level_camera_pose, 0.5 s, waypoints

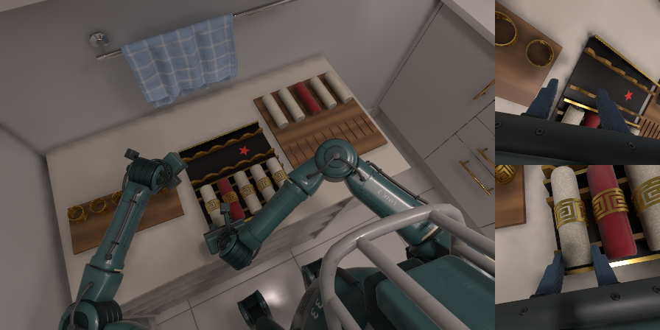R -75 849 224, -25 82 52, 91 0 42, 37. L -205 770 356, 7 90 42, 72 -34 60, 55. Base. Camera 893, 0 90 44, 100 0 0
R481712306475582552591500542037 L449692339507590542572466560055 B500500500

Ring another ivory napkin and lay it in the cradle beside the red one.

R481713306475582552590500543048 B500499500
